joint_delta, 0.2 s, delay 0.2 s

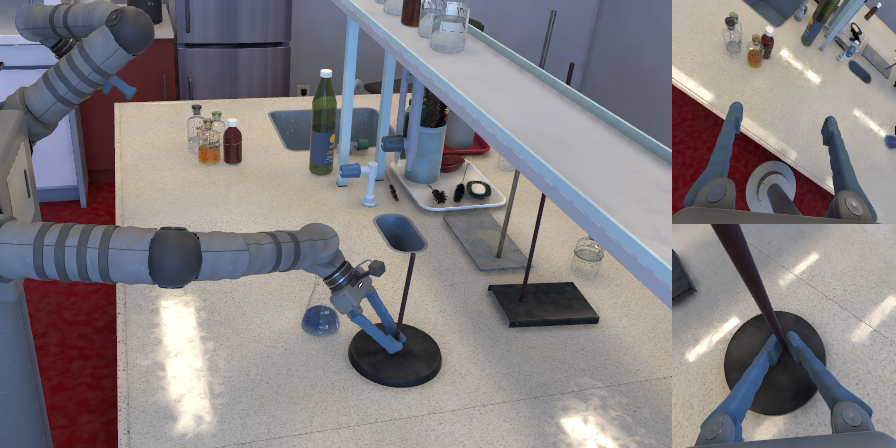R joints 95 20 -117 61 -143 72 71, 816 -269 56, 61 -38 -70, -53 -85 -1, 8. L joints 127 -9 65 142 38 124 -147, 264 504 318, 65 20 -73, 48 -86 20, 124. Camera 417 -1348 964, 20 85 -49, 98 -20 6

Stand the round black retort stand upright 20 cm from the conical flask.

R566563441684450707648492 L501501499500499499499500
